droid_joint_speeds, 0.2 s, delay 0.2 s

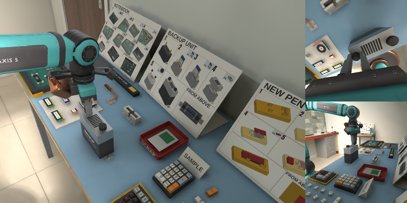R joints 11 -4 107 0 77 -156, 599 -108 131, 0 0 -100, -58 -82 0, 23. Camera 186 -557 651, 70 35 -63, 50 -86 8

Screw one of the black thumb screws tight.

[0.00, 0.00, 0.00, 0.00, 0.00, 2.07, 1.00]
